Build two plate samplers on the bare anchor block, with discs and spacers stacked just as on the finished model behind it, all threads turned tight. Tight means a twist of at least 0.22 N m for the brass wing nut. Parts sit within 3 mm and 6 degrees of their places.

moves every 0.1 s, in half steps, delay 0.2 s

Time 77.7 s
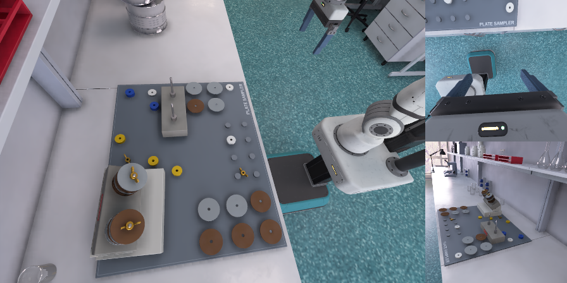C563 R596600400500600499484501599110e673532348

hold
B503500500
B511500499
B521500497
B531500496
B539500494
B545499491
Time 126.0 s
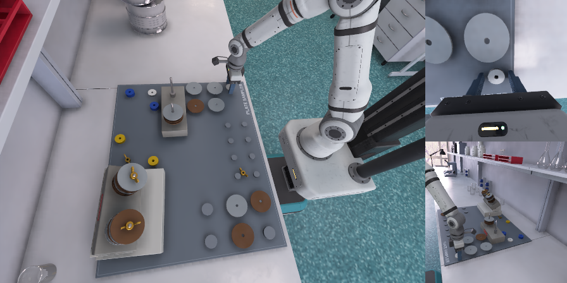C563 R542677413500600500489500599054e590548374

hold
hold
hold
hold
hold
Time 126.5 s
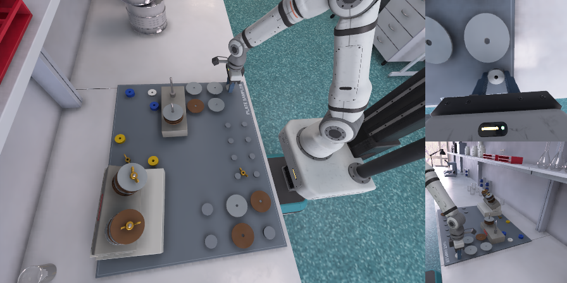C563 R542677413500600500489500599036e590548374

hold
R498480499
R492460491
R473444473
R453442457
R437442444
R432444438500500500500
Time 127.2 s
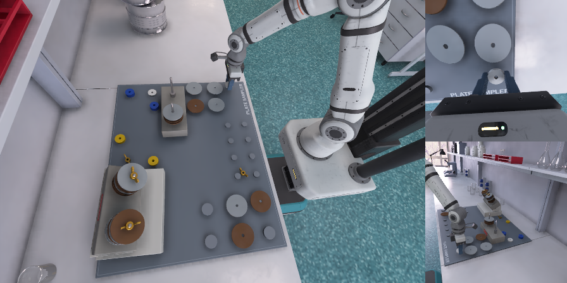C563 R537667408500600500489500599036e592544368

R430444434
R430444434
R429444435
R430444437
R429446435
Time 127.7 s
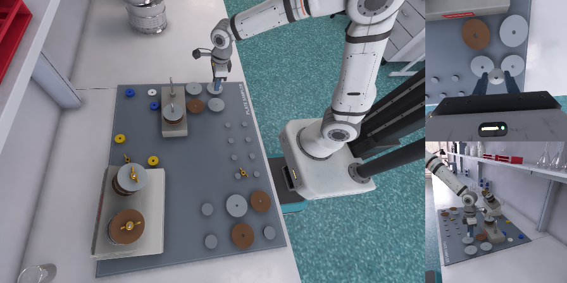C563 R517651390500600501489499599036e590543359

R429446435
R430446434
R430448434
R426460433
R423474430
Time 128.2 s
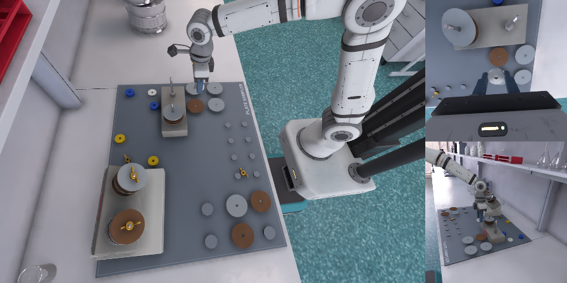C563 R499637372501600501489500599036e584545352

R424494432
R430508437
R446516452
R465514467
R484508485
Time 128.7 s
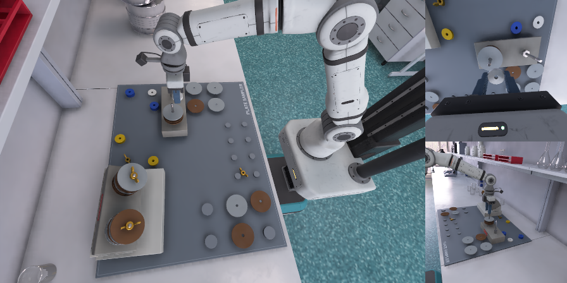C563 R483637358501600501488500599036e572552347

hold
R500498500
R500498500
R500500500
R500508500
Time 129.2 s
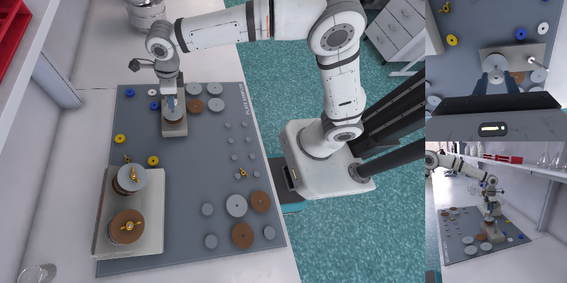C563 R480638356500600500488500599036e570553346

R500514500
R500518500
R500524500
R500540500
R500552500
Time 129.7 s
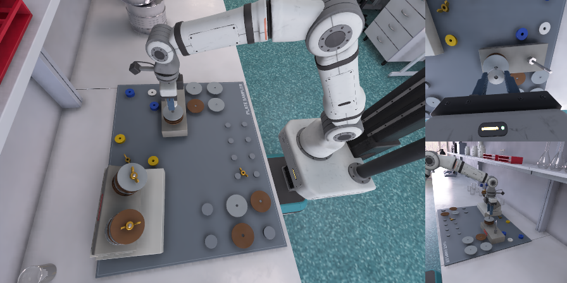C563 R480643356500600500488500599036e569554346

R500548500
R500534500500500500513
R500518500
hold
hold
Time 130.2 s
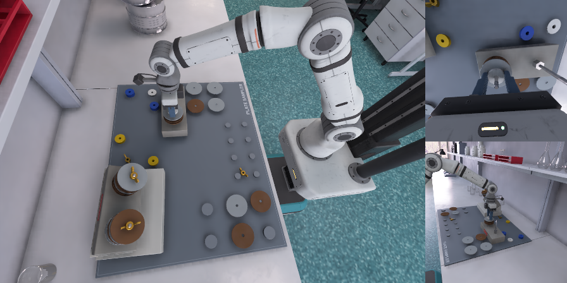C563 R480652356501600500489500599038e566557347

hold
hold
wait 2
R505480497
R515464491
R542456477500496500500
